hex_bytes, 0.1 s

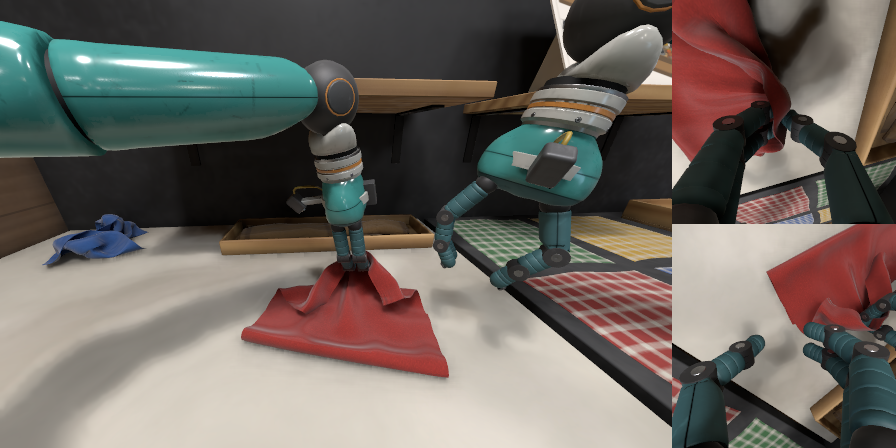R 162 141 224, -24 97 4, -82 -23 53, 37, tips 0 -28 145, 12 27 146, -12 27 146. L 36 193 319, 20 97 15, 16 -19 97, 0, tips 0 5 147, 12 -5 148, -12 -6 147. Base. Head -5 22. Camera 250, 0 38 93, 100 0 0

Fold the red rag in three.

800800800800800800B3E80080080080080080080080080080481183E77482482EFFF800800800800800800800800800800800800800800
